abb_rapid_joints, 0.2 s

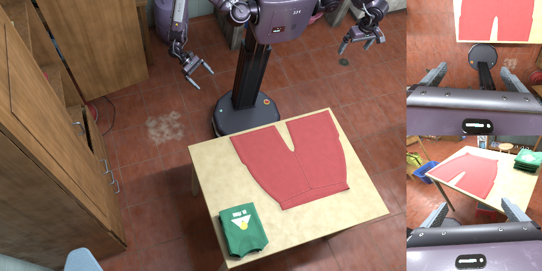R joints 57 140 -120 123 1 52 40, 194 -416 1079, 67 57 -48, 65 -76 -1, 110. L joints 168 25 -136 102 -84 63 141, 404 178 1403, 0 1 -100, 0 -100 -1, 110. Torso joints 873. Base. Camera 1212 -717 2505, -44 14 -89, 24 97 3
T_ROB_R: MoveAbsJ [57.1,140.3,-120.5,122.5,0.9,51.8,39.8], vmax, fine, tool0;
T_ROB_R: g_MoveTo 109.9;
T_ROB_L: MoveAbsJ [167.9,25.5,-135.8,102.2,-83.8,63.4,140.5], vmax, fine, tool0;
T_ROB_L: g_MoveTo 110.0;
Set_torso [872.5];
Set_base [0.0,0.0,0.0];

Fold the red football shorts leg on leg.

T_ROB_R: MoveAbsJ [57.1,140.4,-120.4,122.8,0.9,51.6,39.8], vmax, fine, tool0;
T_ROB_L: MoveAbsJ [167.8,25.6,-136.0,102.1,-83.8,63.3,140.3], vmax, fine, tool0;
Set_base [3.6,43.6,-4.3];
